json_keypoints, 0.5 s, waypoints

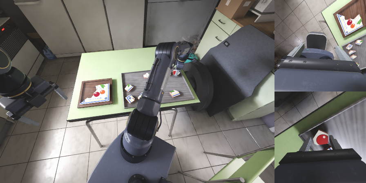R 45 -796 28, 0 0 -100, -25 97 0, 63. L 373 -59 318, 0 0 -100, 0 -100 0, 110. Base. Head -60 55. Camera 7 -65 686, 28 -49 -82, -87 -49 0
{"right": {"points": [44.5, -795.6, 147.8, 55.1, -836.3, 28.0, 34.5, -755.9, 27.6]}, "left": {"points": [373.0, -58.7, 437.7, 372.9, -123.6, 317.6, 372.9, 6.4, 317.8]}, "base": [0.0, 0.0, 0.000], "head": [-1.053, 0.968]}

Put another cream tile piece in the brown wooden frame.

{"right": {"points": [44.8, -795.9, 147.8, 52.3, -825.8, 27.9, 37.5, -766.6, 27.7]}, "left": {"points": [372.8, -58.6, 437.8, 372.8, -123.5, 317.7, 372.8, 6.5, 317.8]}, "head": [-1.052, 0.968]}
